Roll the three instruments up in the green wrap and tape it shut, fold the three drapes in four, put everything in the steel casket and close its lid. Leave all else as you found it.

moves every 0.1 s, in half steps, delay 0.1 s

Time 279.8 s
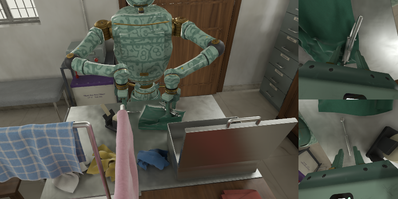C536 R457685482500600500503500400030e390625508 L522693479500600500567500574044e583613512

L500516500
hold
L500500500
L500500500500500500460
L500498500500500500460
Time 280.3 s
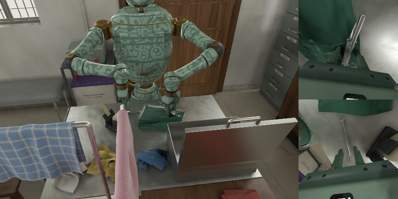C536 R457685482500600500503500400030e390625508 L522696479500600500567500574044e582616512

L500498502500500500463
hold
hold
L500498500
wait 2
L500490502
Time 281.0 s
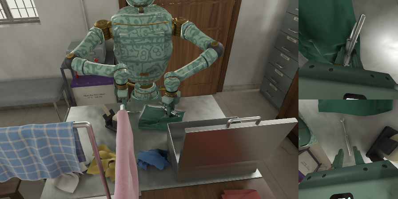C536 R457685482500600500503500400030e390625508 L522696479500600500567500574022e582616512

L500482502
L500480500
L500480500
L500478500
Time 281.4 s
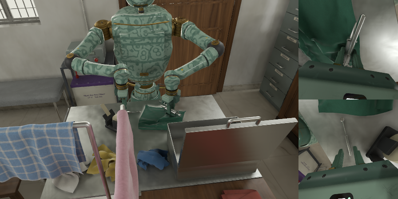C536 R457685482500600500503500400030e390625508 L522694479500600500567500574022e583614512

L504480501
L521488503
L541494502
L551498501
